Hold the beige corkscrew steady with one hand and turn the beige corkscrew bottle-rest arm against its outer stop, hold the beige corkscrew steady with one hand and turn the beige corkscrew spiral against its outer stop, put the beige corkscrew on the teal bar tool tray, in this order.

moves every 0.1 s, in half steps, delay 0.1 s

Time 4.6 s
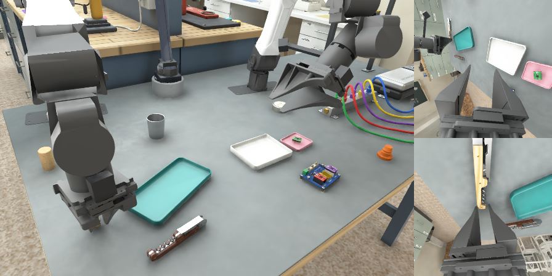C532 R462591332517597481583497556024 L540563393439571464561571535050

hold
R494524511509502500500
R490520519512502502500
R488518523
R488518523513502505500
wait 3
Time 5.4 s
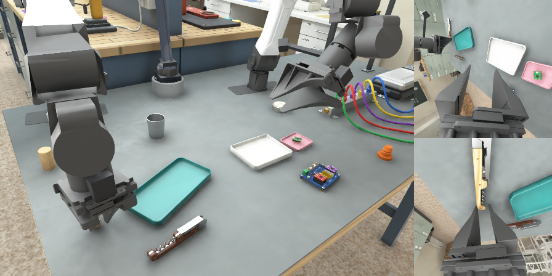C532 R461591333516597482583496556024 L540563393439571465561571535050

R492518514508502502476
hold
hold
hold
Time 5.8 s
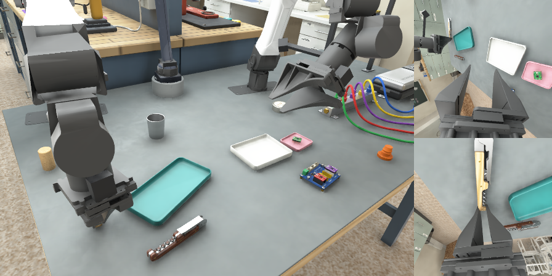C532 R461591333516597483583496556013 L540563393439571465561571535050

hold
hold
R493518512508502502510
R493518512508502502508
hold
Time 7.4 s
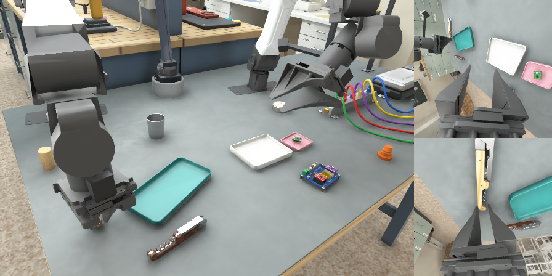C532 R461591333516597482583496556021 L540563393439571465561571535050

hold
hold
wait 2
R503476495499502497500 L481480501493502510492
R508436493496502495500 L473474504491504513500
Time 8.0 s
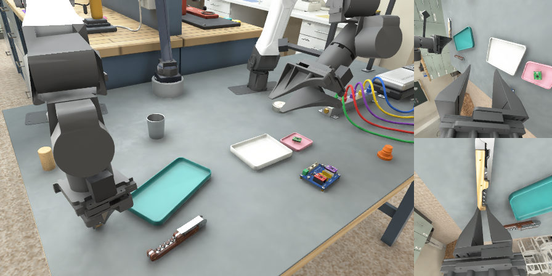C532 R461591333516597482583496556013 L540563393439571465561571535048

R528394504496500491500 L461468504490506522500
R553362515498500487500 L451460507489508528500
R588358539502498483500 L443452508486510534500
R618376568509496480500 L441448509486510538500
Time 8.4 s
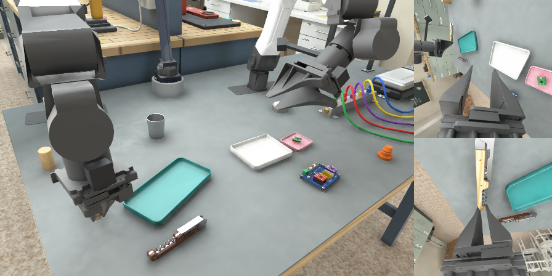C532 R464583331518597481583496556013 L537561393434566465557575533042

R640406598517494477500 L438446510485510540500
R646436617526492478500 L438446510485510540500
R641452626529494479500 L438446510485512540500
R636456623529496479500 L435448511486512538500
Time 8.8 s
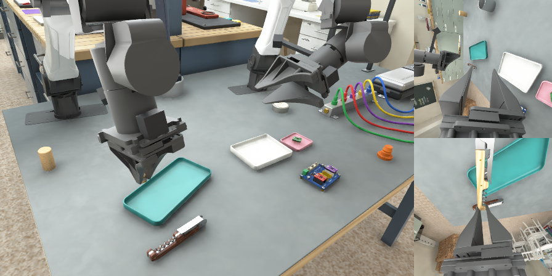C532 R483570341528595485578487561013 L530558395423554466546584529042

R632462626529496479500 L432454509487512536500
R627470632531496480500 L429462505489512533500
R620474640534496484500 L433474498489508524500
R611474639534496484500 L442486489492504514500
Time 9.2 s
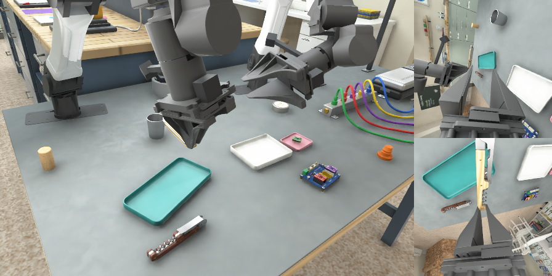C532 R499564355537593493574475563013 L523555396416543468536590526042

R594476621530498487500 L453490486492500507500
R570480597525498491500 L460492485
R544488562521502495500 L469490486
L476490489
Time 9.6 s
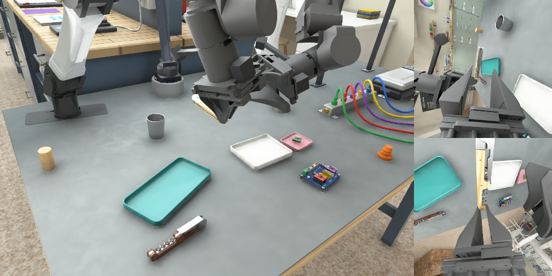C532 R513560372543590504569464563013 L516556395413539470532592524042

R509498512508504498500 L483490493
R501498498501502498500 L489490494
R500496496 L492492498
R500498496
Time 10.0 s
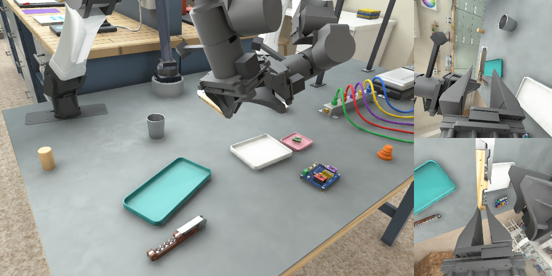C532 R516559375544589507569461561013 L513555393412537469531592523042

L495494502496498498500
L495494502
hold
L492494502496498498486
L482500499498496499500
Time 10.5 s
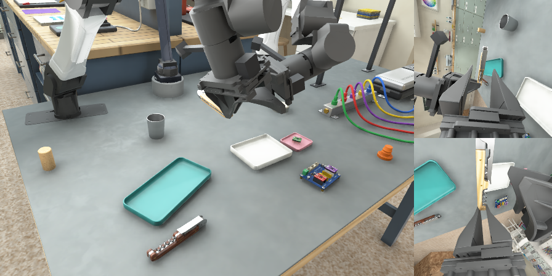C532 R516559375544589507569461561013 L513555393412537469530592523042

L469508495501496498500
L457512491501494498500
L453510486501492498500
L460508485
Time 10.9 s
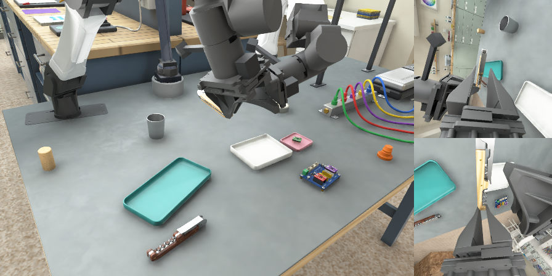C532 R516559375544589507569461561013 L509557393412537469530592525028

L471504487
L483500486498492499500
hold
hold
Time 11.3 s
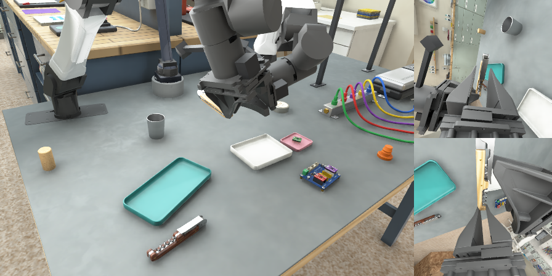C532 R516559375544589507569461561013 L505558392413537468529592526028

hold
L496500498496494498500
L499500497494490499500
L499500497494490499500
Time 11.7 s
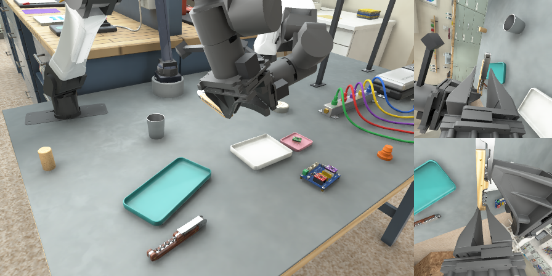C532 R516559375544589507569461561013 L505558391413537466529592526028

L498496495493490501500
L498488492491492500500
hold
hold
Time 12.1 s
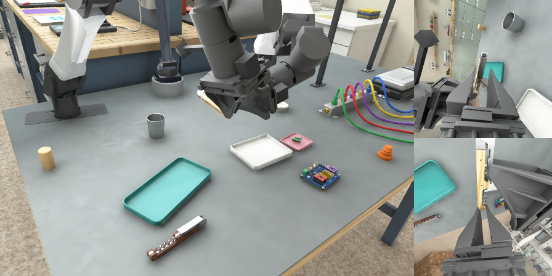C532 R516559375544589507569461561013 L505560390414536463527592527028

hold
L497488501494496499472
hold
hold
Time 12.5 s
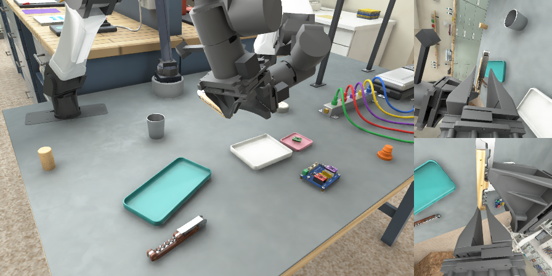C532 R516559375544589507569461561013 L505559390415536462527593526028

hold
hold
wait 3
L498488504493488496500
L499486506489476494500
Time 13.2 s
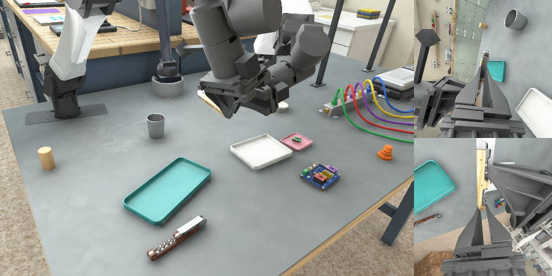C532 R516559375544589507569461561013 L505559390415536462527593527011

L501484510486460492500
L503482511482448491500
L503480511481440490500
L504478509481436490500
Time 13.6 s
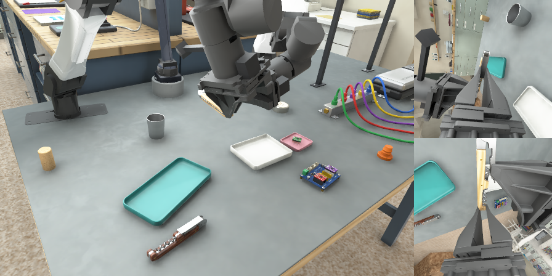C532 R516559376545589507569461561013 L506559391422537450526593527011

L502476508479434489500
L502474508478432490500
L502474508478432490500
L503474506477430492500
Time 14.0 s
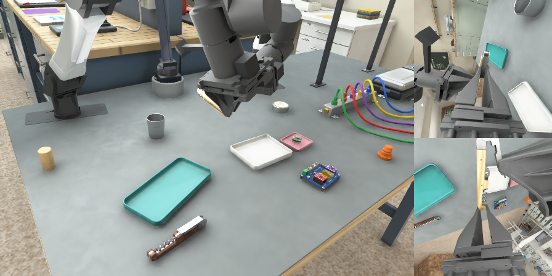C532 R515559377544589509569460561013 L507558394442537428525593528011

L505472507477430492500
L505474507475428491500
L507478508477428492500
L508482507478426490500
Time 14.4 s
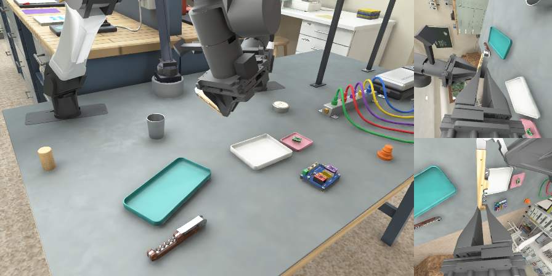C532 R514559377543590510568461562013 L506557396468535412522593529011

L504484505481426490500
L501486503483426486500
L500490504483426486500
L498492504483426486500
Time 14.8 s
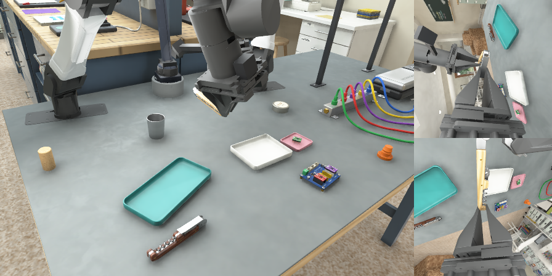C532 R514559377542590510568461562013 L505557399498529404520594528011

L502492505484434487500
R517494489498508492500 L502490508485446490531
L507492508488460493500
hold
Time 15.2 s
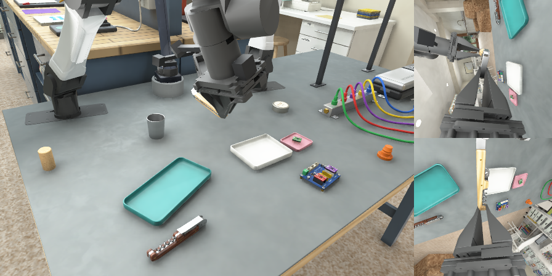C532 R513560376542590509568462563013 L504557399526523406519594528011

hold
L513494498496490498500
L508490498500510504500
L505488498501530512500
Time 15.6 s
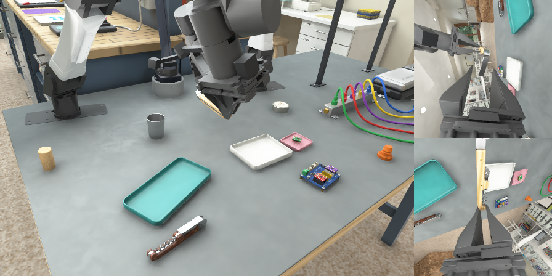C532 R515559375544589507568461562013 L505557400537519409518595527042

L503484499503550515500
L501480503504566518500
L488476501506578519500
L471480503506588519500
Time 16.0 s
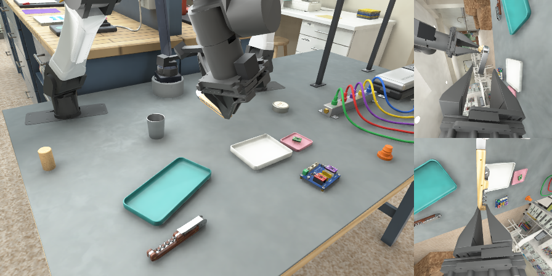C532 R515559375545589507568461562013 L509557400526523406516595527042

L462492502512592516500
L459506505516596513500
L456514510518598512500
L457516517520600513500
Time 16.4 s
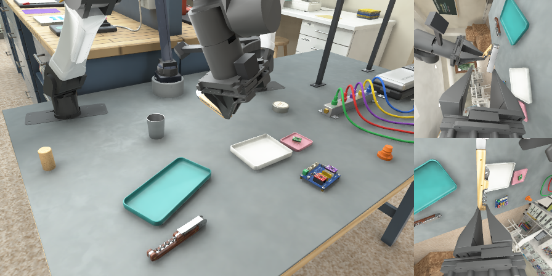C532 R515559375545589507568461562013 L510554397495526404516595525042

L457512520519602515500
L459506521517602518500
L463500526516600520500
L469498529515598522500
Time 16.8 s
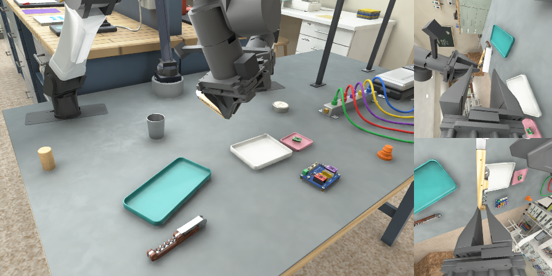C532 R515559375545589507568461562013 L509557395461533414520594527042

L471496532515592522500
L477496533514584521500
L482494533510570519500
L487496532509554516500
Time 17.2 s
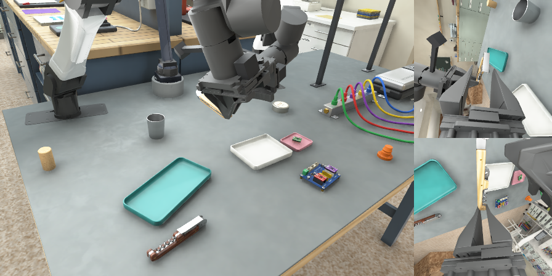C532 R515559375545589507568461562013 L507557395430534437522594526042

L492496527507538513500
hold
L500496513503516506500
L501496507
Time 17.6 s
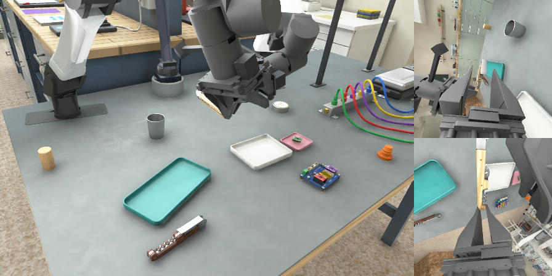C532 R515559375545589507568461562013 L506557398417531454522594524042

L502496501501506503460
L504498497501504503460
L504498497501504503460
hold
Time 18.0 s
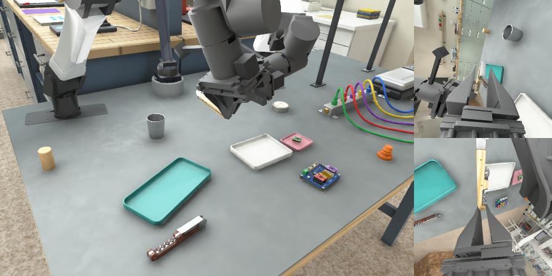C532 R515559375545589507568461562013 L505557400415530456522595524017

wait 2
L504498497500500500500
L498496499495488497500
L496492503490470493500
L491492504483452489500
L492490507481436485500
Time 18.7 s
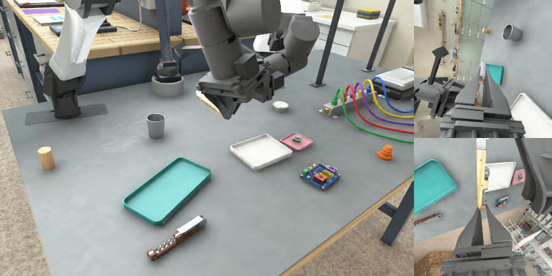C532 R515559375544589506569462562013 L505557400416531455522595524011

L489490503478428486500
L488490498475426487500
L489490494474424488500
L490488493474422488500
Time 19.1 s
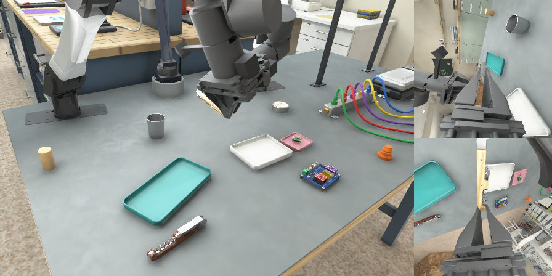C532 R515559375544589507569461562013 L503557403435532432523595523011

L493488492474422488500
L496486491474420488500
L492480485472420489500
L489476478472418489500
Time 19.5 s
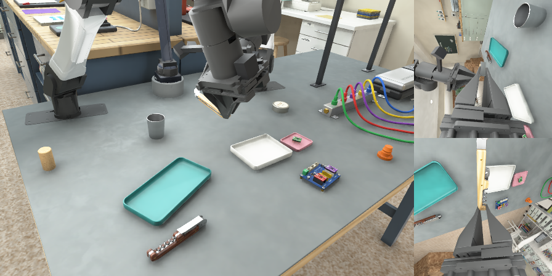C532 R515559376543590507568462563013 L500558403462529412522595522011

L488476475471418491500
L490478476471416491500
L491480479471418491500
L495482484473418490500
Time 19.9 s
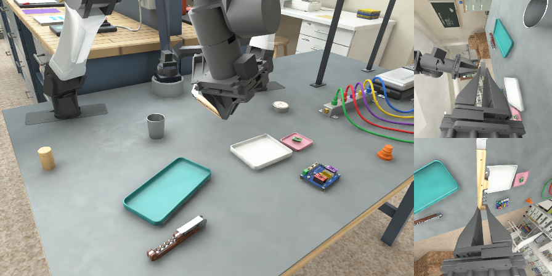C532 R514560375543590507568463564013 L496559402495523403523595521011

L500490491478428486500
L505498496483440484500
L507498499489456487500
hold
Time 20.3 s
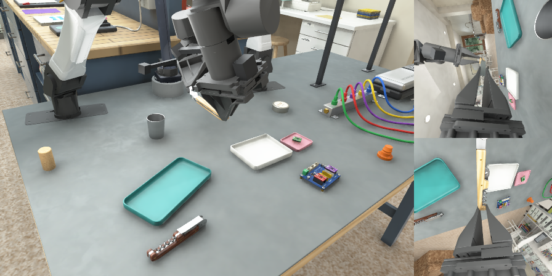C532 R514560374543590506568464564013 L494560401528513405524595520011

hold
hold
R513494505507514495507
R513494505508518498500
